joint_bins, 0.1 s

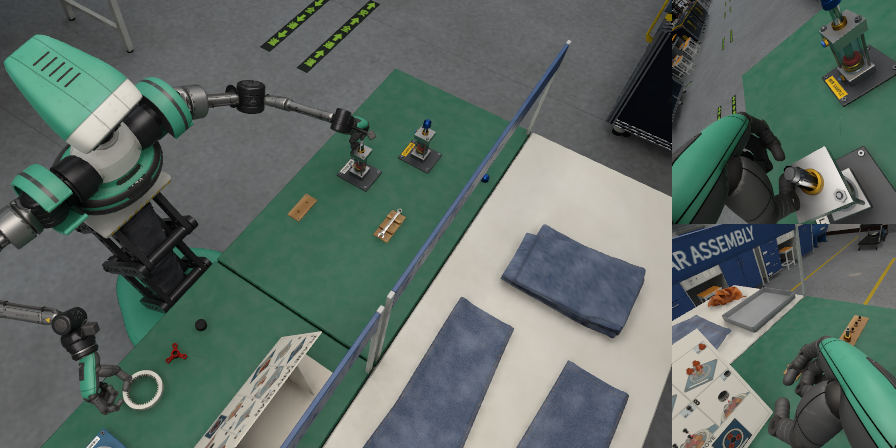R joints 98 95 -91 120 41 -58 127, 533 -442 272, 69 27 -67, 35 -94 -1, 6, tips 17 32 106, 18 62 108, 7 43 74, -9 40 66, -22 39 59. L joints 40 63 -21 74 27 -96 84, 474 638 131, 1 0 -100, 7 -100 0, 6, tips 17 -32 107, 18 -63 107, 6 -43 74, -10 -39 64, -22 -39 58. Torso joints 269. Base. Camera 1123 -467 1574, -30 45 -84, 82 57 2

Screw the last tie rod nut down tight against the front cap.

128 128 128 128 128 128 128 17 128 128 128 128 128 128 128 128 128 128 128 128 128 128 128 129 127 128 127 127 127 130 17 128 128 128 128 128 128 128 128 128 128 127 129 128 128 128 128 128 128 128
